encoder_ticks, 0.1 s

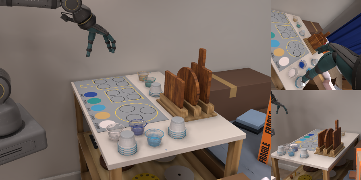R joints 15 -18 -5 114 14 49 -26, 412 -84 351, 0 0 -100, 100 0 0, 81, tips 13 -10 103, 20 89 104, 5 90 105. Torso joints 539. Base. Camera -104 -946 616, 57 73 -38, 79 -62 0
2217,1845,1992,3347,2205,2607,1754,81,13,-10,103,20,89,104,5,90,105,539,0,0,2048

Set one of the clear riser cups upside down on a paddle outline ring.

2216,1848,1994,3345,2204,2606,1757,81,13,-10,103,20,89,104,5,90,105,539,16,19,2028
